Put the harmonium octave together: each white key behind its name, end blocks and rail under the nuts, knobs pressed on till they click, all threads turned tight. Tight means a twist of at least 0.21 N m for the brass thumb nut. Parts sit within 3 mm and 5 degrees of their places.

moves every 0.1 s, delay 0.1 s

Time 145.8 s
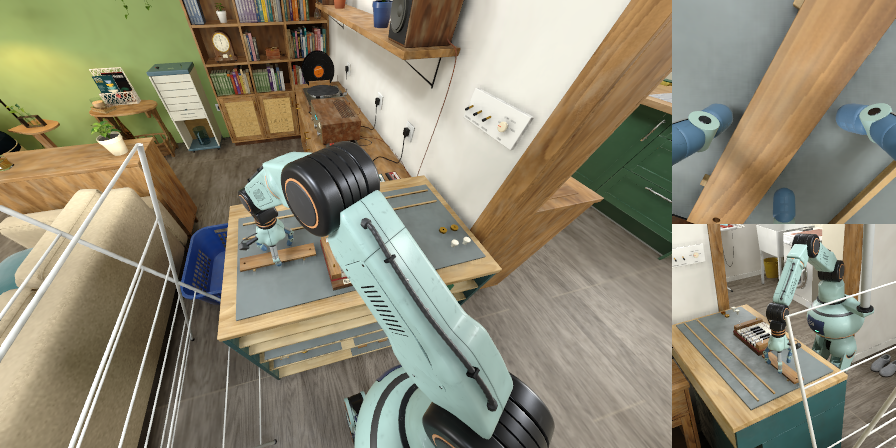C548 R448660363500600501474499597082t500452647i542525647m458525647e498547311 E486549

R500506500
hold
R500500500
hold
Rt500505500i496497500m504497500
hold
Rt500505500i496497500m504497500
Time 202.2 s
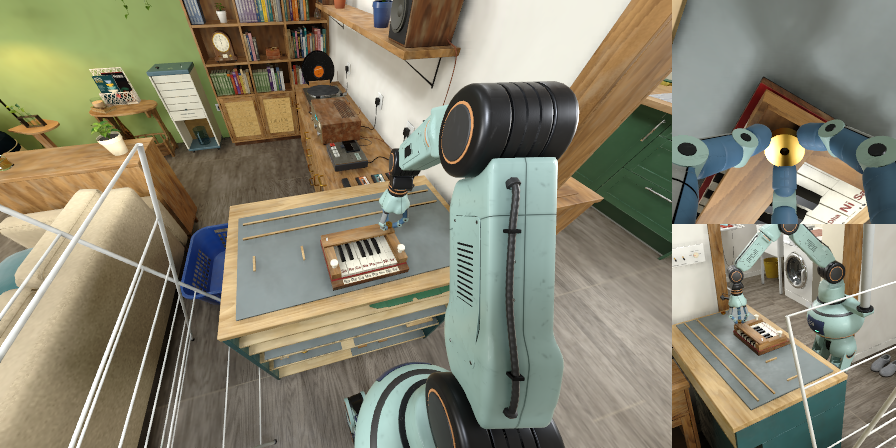C548 R546647384500600501529501404022t500481646i517510646m484510646e547530316 E486549

R499500500500472500500t500497500i503501500m498502500
R499500500500460500500t500497500i503501500m498502500
R500500500500452500500
R500500500500449500500
R500500499500449500500t500499500i501500500
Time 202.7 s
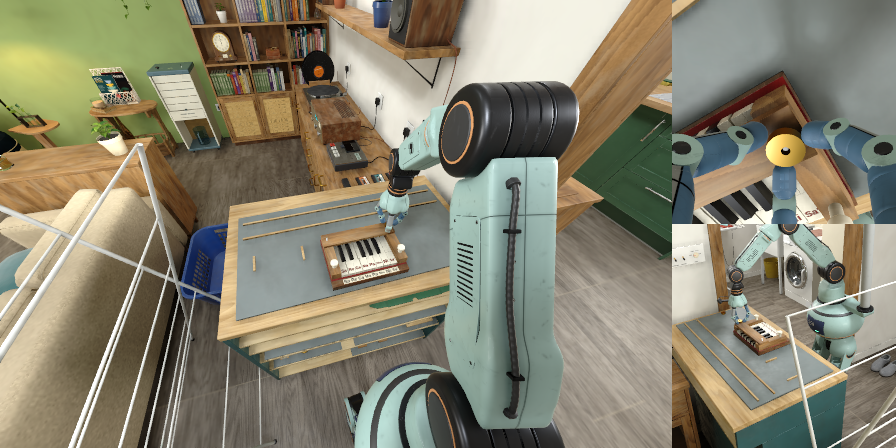C548 R546647384500600501571500429029t500478646i520511646m481511646e547530315 E486549

R500500499500448500500t500498500m499501500
R500500500500449500500
R500500500500449500500i501501500
R500500500500448500500m499500500
R500500500500449500500
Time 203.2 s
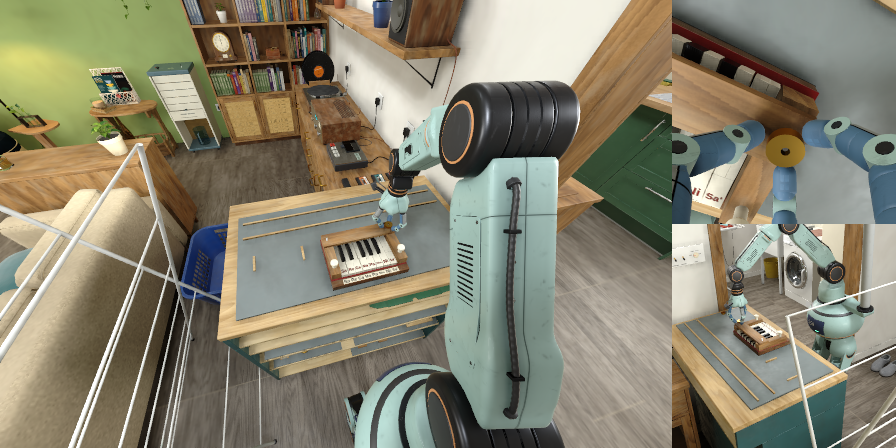C548 R546647384500600501596499529032t500476646i521512646m480512646e547530315 E486549

R500500500500449499500
R500500500500449499500
R500500500499448500500
R501500500499448500500
R501500500500449500500
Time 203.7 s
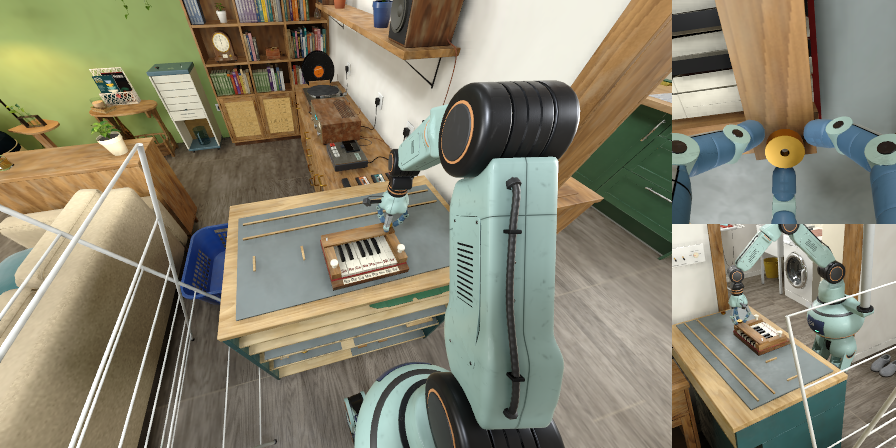C548 R546647384501600501530499595033t500476646i521512646m479512646e547530315 E486549

R500500499500449500500
R500500500500449500500
R500500500500449500500
R501500500500448500500
R500500500500448500500
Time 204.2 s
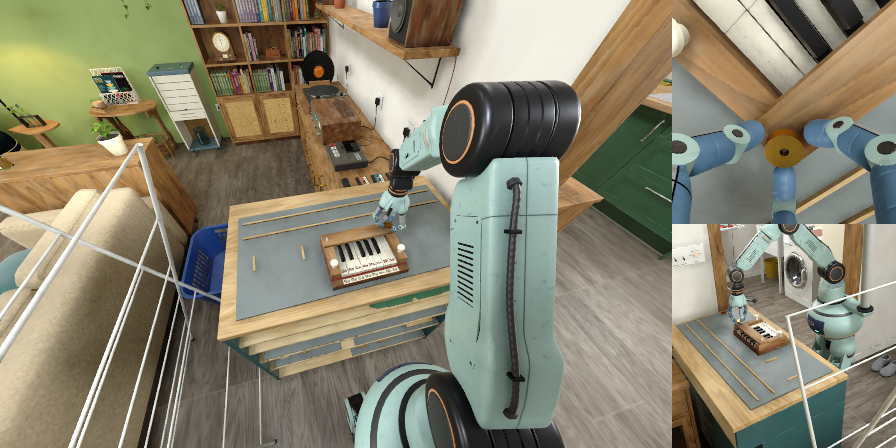C548 R546647384500600501446499584033t500476646i521512646m479512646e547530315 E486549

R500500501500449499500
R500500501500449499500
R500500500500448500500
R500500500500448500500
R500500500500449500500
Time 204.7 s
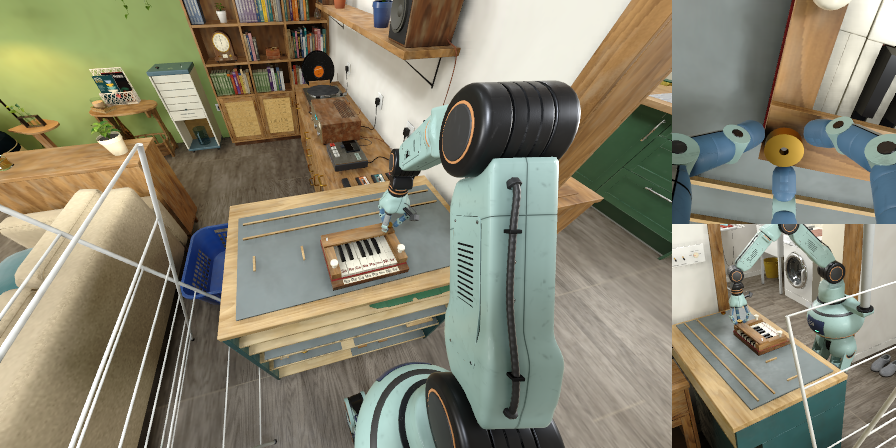C548 R546647384501600501400501502033t500476646i521512646m479512646e547530315 E486549

R500500501500449499500
R500500501500449499500
R500500500499448500500
R500500500499453500500
R500500500500471500500
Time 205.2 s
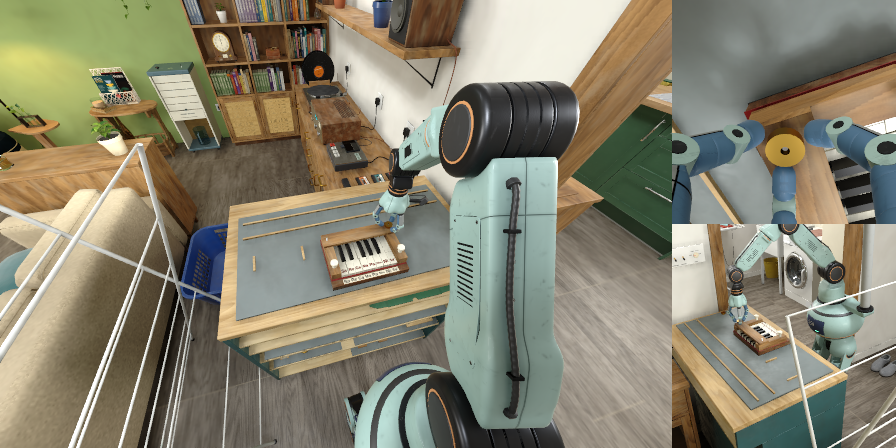C548 R546647384501600501451501413033t500476646i521512646m479512646e547530316 E486549

R499500500500490500500
R500500500500498500500
R500500500
hold
Rt500504500i496498500m504498500
hold
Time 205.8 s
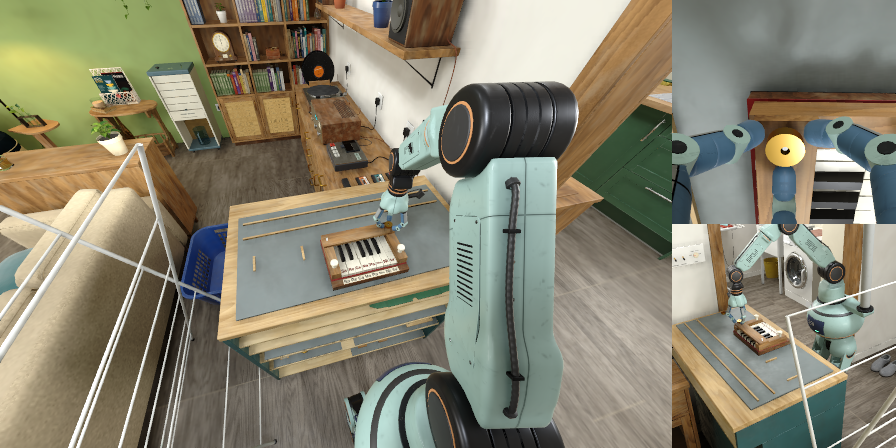C548 R546647384501600501476501403033t500476646i521512646m479512646e547530316 E486549

R500500500500501500500t500504500i496498500m504498500
Rt500504500i496497500m504497500
R500500500500501500500t500504500i501500500m500499500
R500500500500502500500t500504498i494497497m506497497
R500501500500505500500t500508496i488493494m512493494
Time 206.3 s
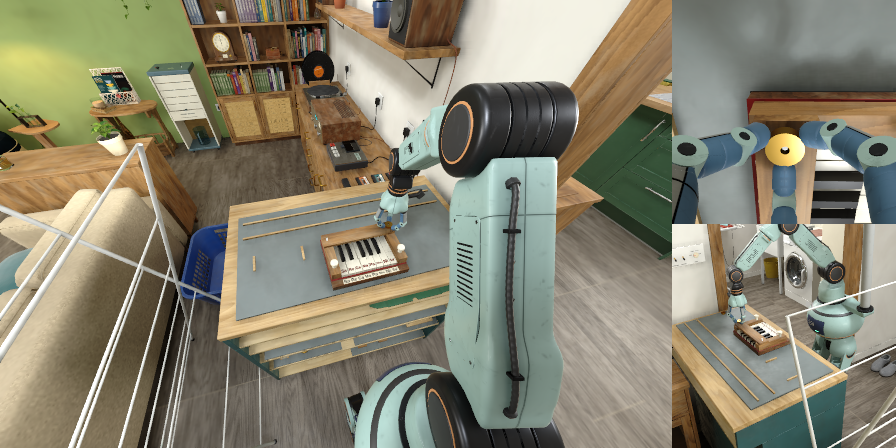C548 R546647384501600501474501403025t500480647i519511647m482510647e547530316 E486549

R500501500500516500500t500510495i485492492m514492492
R500500499500529500500m513492493
R501500499500540500500m513492493
R501500500500547500500t500510495i486493493
R500499500500551500500t500511495i485492493m514492493
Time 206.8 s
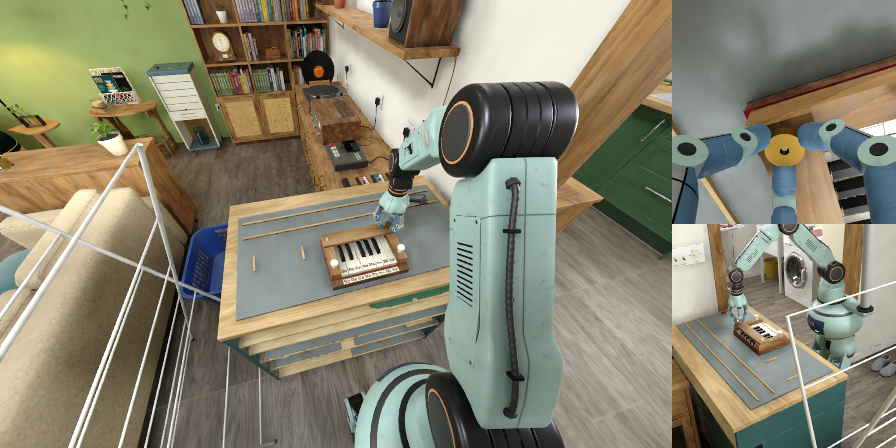C548 R546647384501600501438501421023t500481646i517510646m484510646e547530315 E486549

R500499499500551500500i484492492m515491492
R500500499500552500500
R500500499500552500500
R500499499500551500500
R500500499500551500500
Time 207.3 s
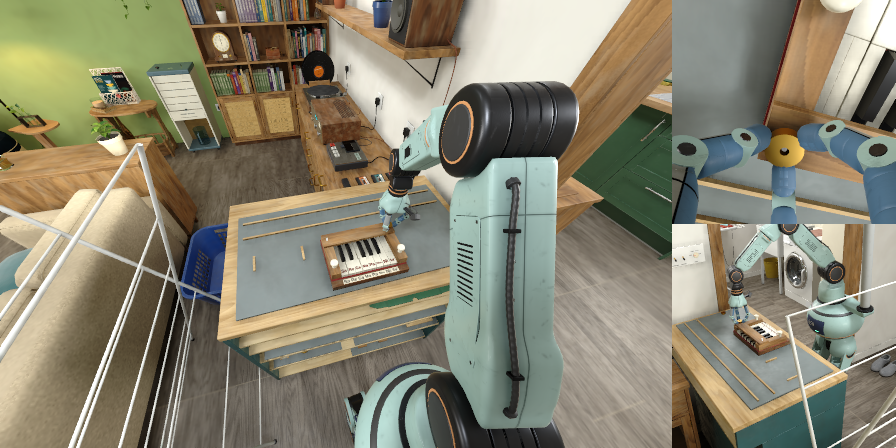C548 R546647384501600501400501507022t500481646i516510646m483509646e547530315 E486549

R500500499500552500500
R500499499500552500500
R500500499500551500500t500511495i486491493
R499500499501551500500
R499499499501552500500
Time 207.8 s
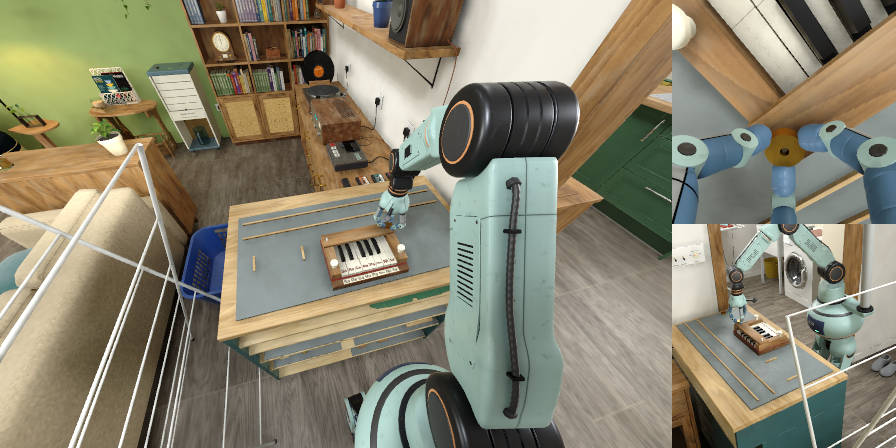C548 R546647384501600501449500586022t500482646i516510646m483509646e547530315 E486549

R499500500500552500500
R499500500500551501500
R499499500500551501500
R499500500500551500500
R499500500500551500500
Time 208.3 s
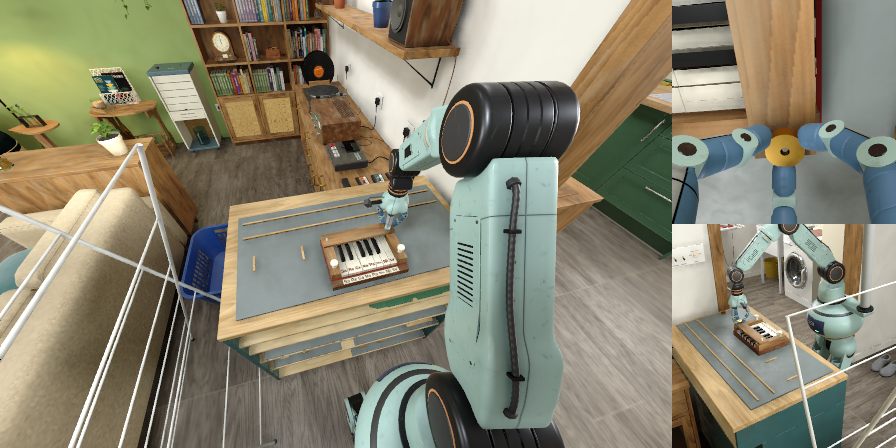C548 R546647384500600501534499594022t500482646i517510646m483510646e547530315 E486549

R499500500501552500500
R499500500500551500500
R499499500500552500500
R500500500500552500500
R500500500501551500500
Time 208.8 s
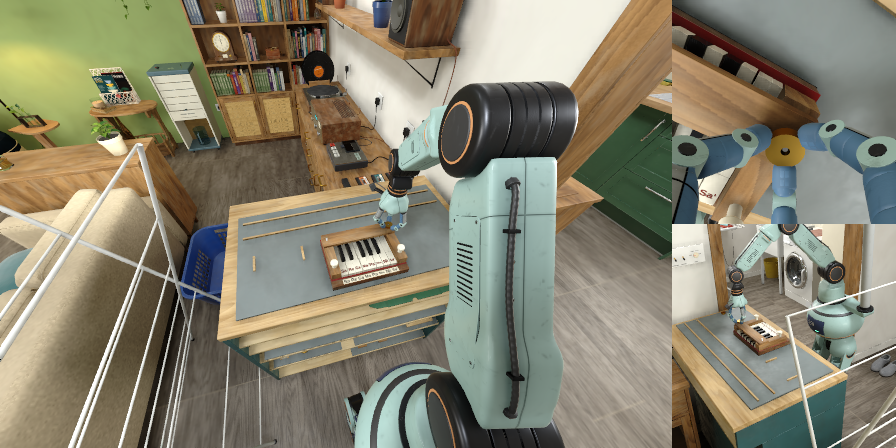C548 R546647384501600501599499515022t500482646i517510646m483510646e547530315 E486549

R500500501501551500500
R500500501500551500500
R500500500500551500500
R500500500500551500500
R500500500500548500500
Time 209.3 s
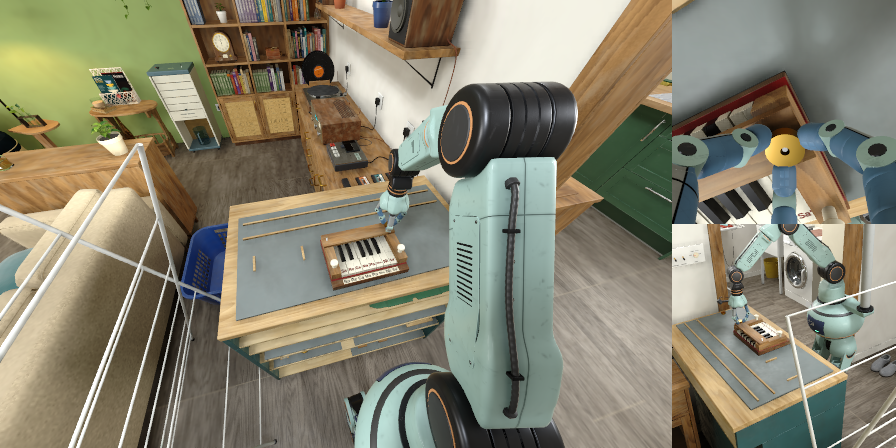C548 R546647384501600501569500427022t500482646i517510646m483510646e547530316 E486549

R500500500500530500500
hold
hold
hold
R500500500500499500500t500506497i492496496m508496496
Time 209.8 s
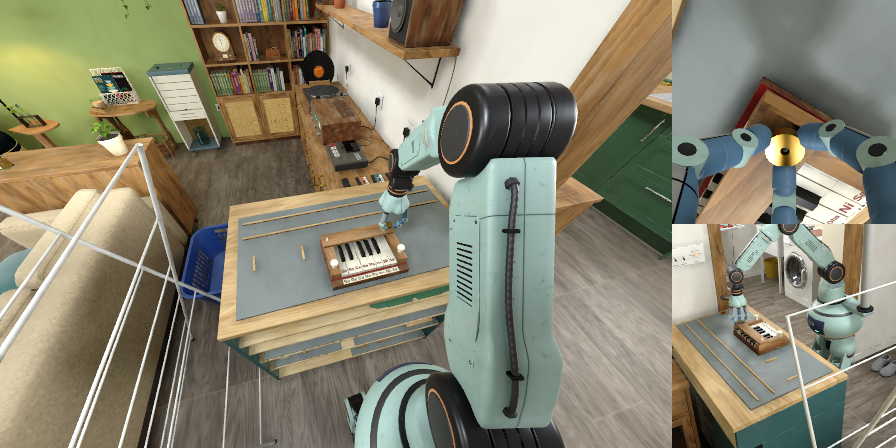C548 R546647384501600501529500404022t500482646i517510646m484510646e547530316 E486549

R500500500500496500500t500499500i499500500m501500500
R500500500500485500500t500498500i502501500m498501500
R500500500500472500500t500497500i503501500m497502500
R500500500500459500500
R499500500500451500500
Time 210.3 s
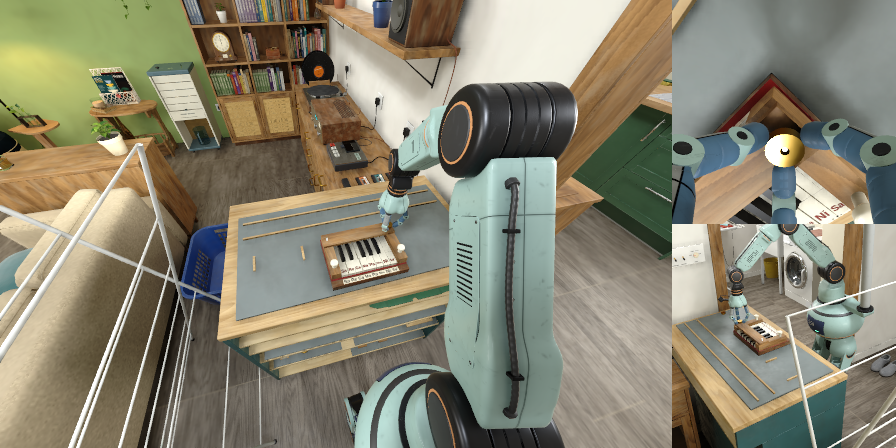C548 R546647384501600501557500418028t500479646i519511646m481511646e547530316 E486549

R499500500500447500500t500498500i501501500
R500500500500447500500i501501500m499501500
R500500499500447500500
R500500499500447500500
R500500500500447500500
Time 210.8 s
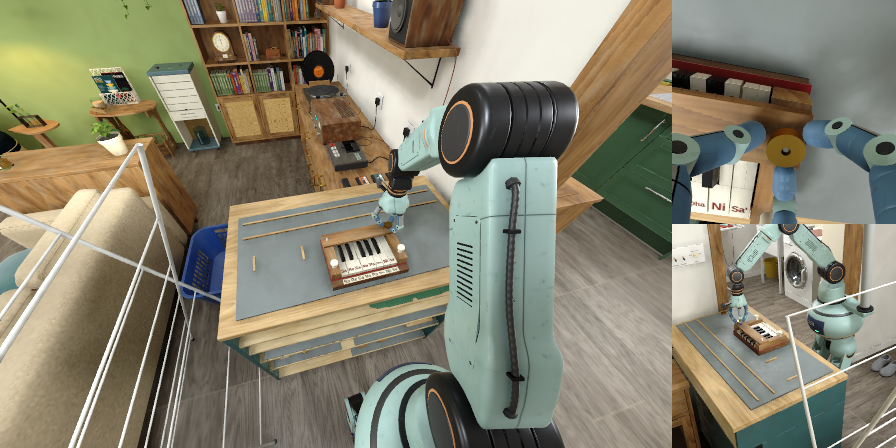C548 R546647384501600501600499493032t500476646i521512646m480512646e547530315 E486549

R500500500499447500500
R500500500499447500500
R500500500500446500500
R501500500500447500500
R501499500500447500500t500499500
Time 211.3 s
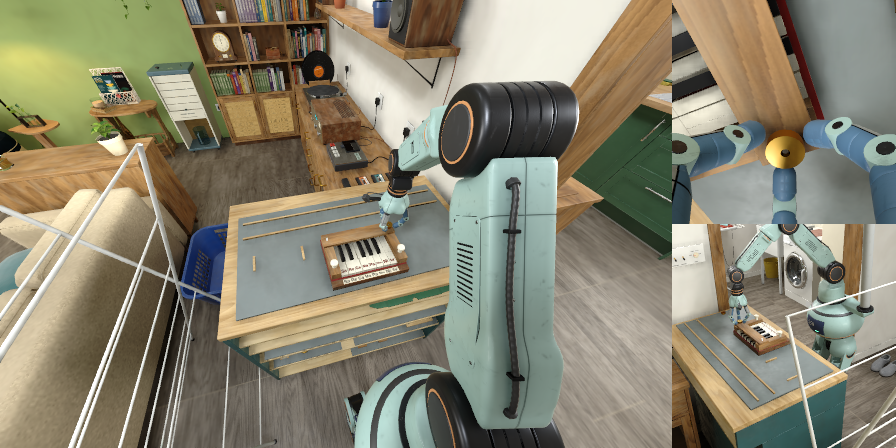C548 R546647384500600501559499581032t500476646i521512646m479512646e547530315 E486549

R500500500500447500500
R500500500500447500500
R500500500500447500500
R501500500500447499500
R501500500500447499500
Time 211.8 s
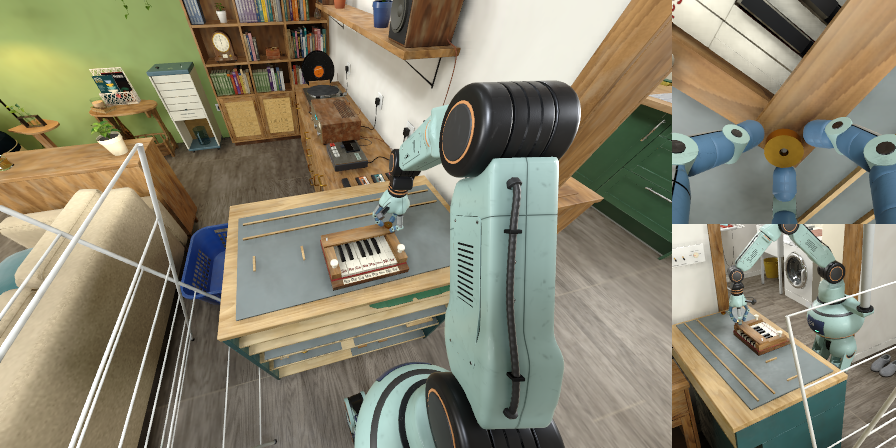C548 R546647384500600501454499589033t500475646i521512646m479512646e547530315 E486549

R500500500500447500500
R500500500499447500500
R500500501500447500500
R500500501500448500500
R500500500500451499500
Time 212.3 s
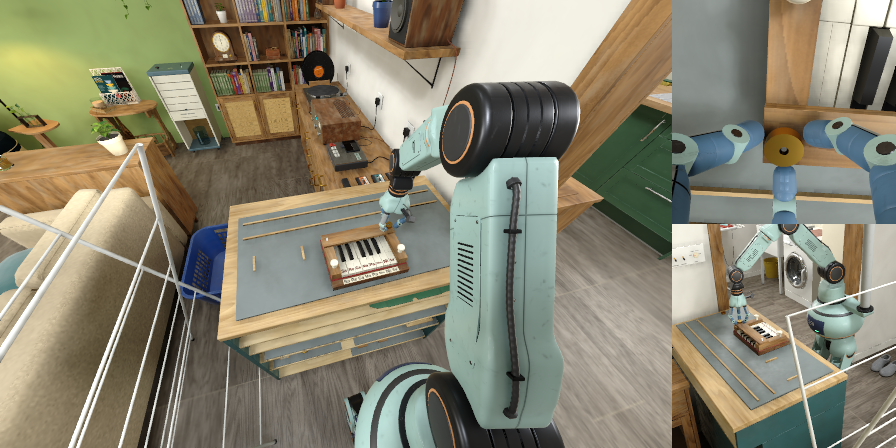C548 R546647384500600501402500518033t500475646i521512646m479513646e547530315 E486549

R500500500500469499500
R500500500500489500500
hold
hold
Rt500504500i497498500m503498500
hold
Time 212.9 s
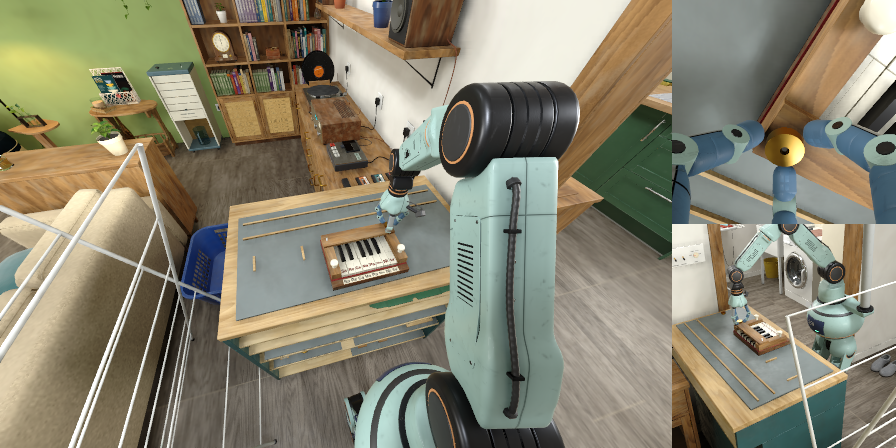C548 R546647384501600501404501472033t500475646i521512646m479512646e547530315 E486549

hold
Rt500509497i486492494m513492494
R500500500500502500500t500520490i473484483m526484483
R500500500500514500500t500524486i469482477m530482478
R500500500500527500500t500520489i474485482m525485483
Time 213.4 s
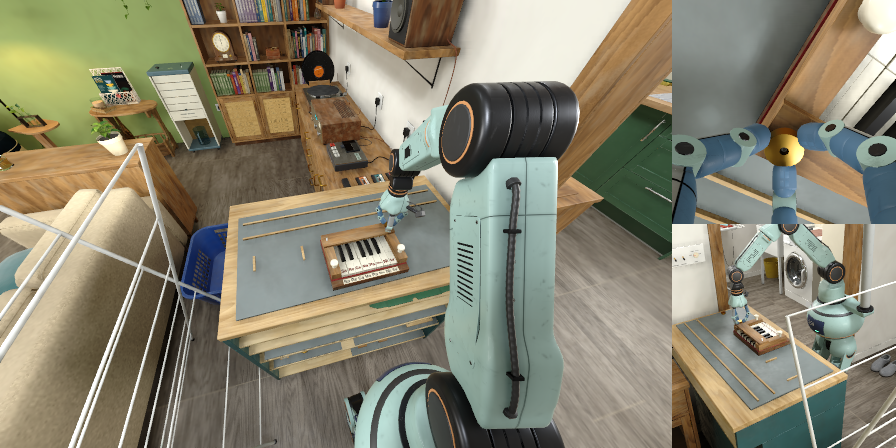C548 R546647384501600501404501473022t500481645i516509646m484510646e547530315 E486549

R500499500500539500500t500516492i478488486m522488487
R500499499500546500500t500514493i480489488m520488488
R500499499500549500500i481489488m519489488
R500499499500550500500t500513494i482490489m518489489
R500499499500549500500
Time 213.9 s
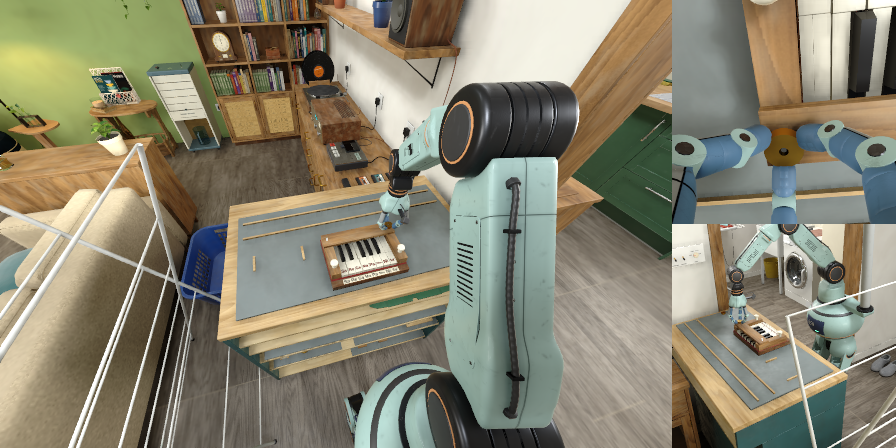C548 R546647384501600501410500544022t500481645i516509646m484509646e547530315 E486549

R500499499500549500500i482490490m518490490
R500500499500550500500t500512494i483490490
R500499499501550500500m517490490
R500499499501549500500
R499500499500550501500
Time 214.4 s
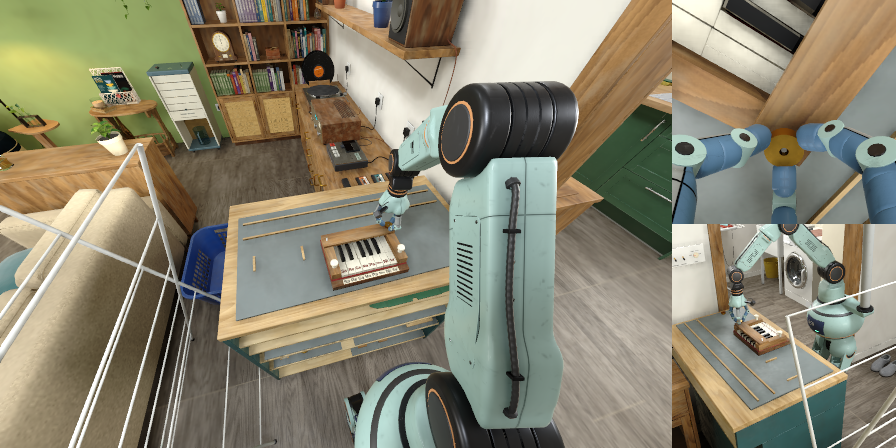C548 R546647384501600501482499598022t500481645i516509646m484510646e547530315 E486549

R499499499500550501500
R499499499500548500500
R499499500500539500500
R499499500500531500500
R499499499500527500500
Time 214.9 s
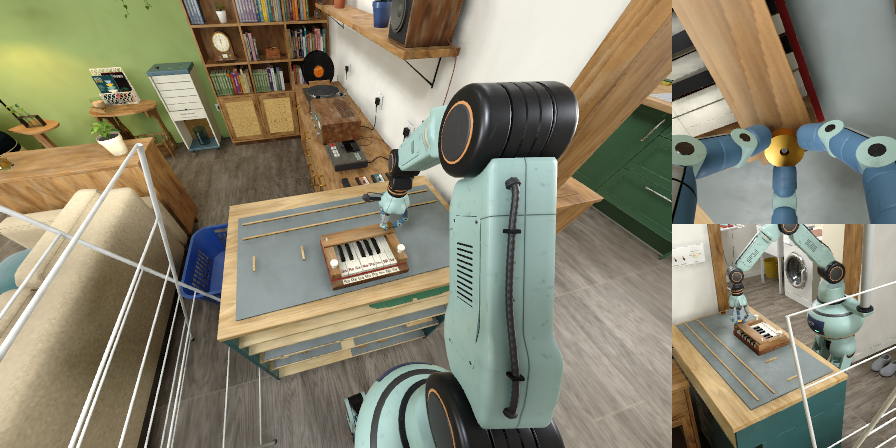C548 R546647384501600501564499577022t500481645i516509646m484510646e547530315 E486549

R499499499500526500500
R499499500500526500500
R499499500500526500500
R499499500501526500500i481490489m517488489
R499499500501526500500
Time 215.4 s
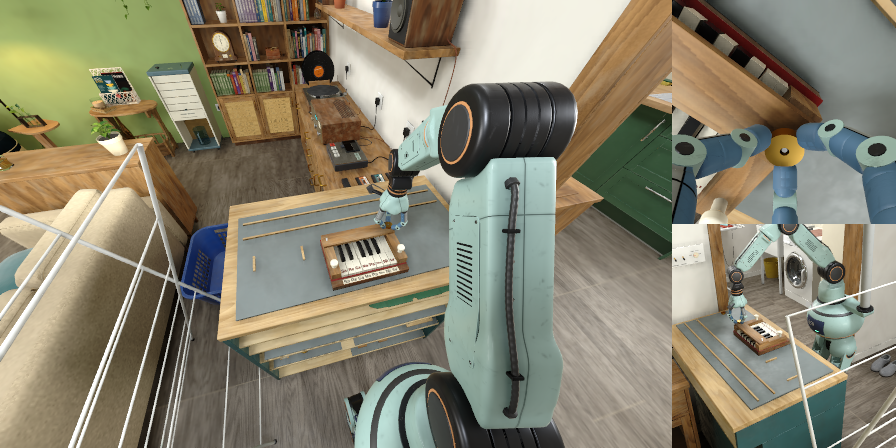C548 R546647384501600500592499540022t500481645i517509646m484510646e547530316 E486549

R499499500500526500500
R499499500500526501500
R499499500500526500500
R499499500500527500500t500513494i479491489m518487489
R499499500500527500500t500514493i478492488m517485489
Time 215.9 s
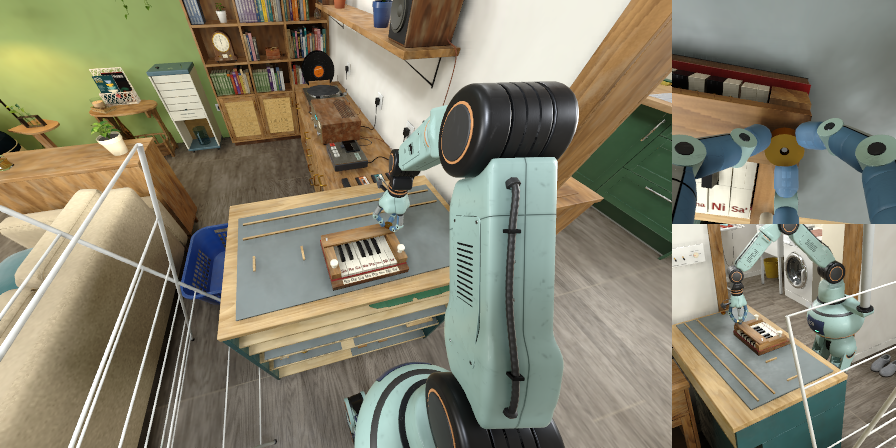C548 R546647384501600501599499487022t500481645i517508646m485511645e547530316 E486549

R499499500500526500500i477494487m517483488
R499499500500526500500i477495488m516483489
R500499500501527500500t500512494i477496488m515483489
R500500500501527500500t500513494i476496488
R500500500500527500500
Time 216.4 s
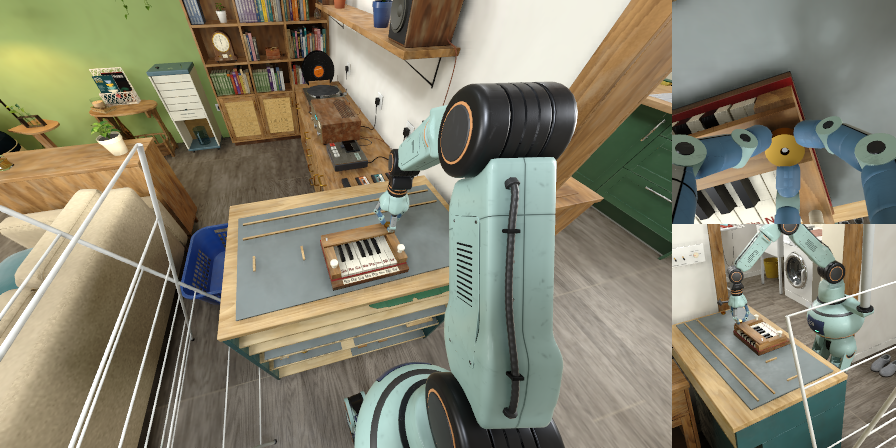C548 R546647384501600501581500441022t500482645i518506646m485512645e547530315 E486549

R500499500500526500500i476496488m516482488
R499499500500526500500
R499500500500526500500i477496488m515481488
R500500500500525500500t500513494m514481489
R500500500500516500500i477497489m513481489
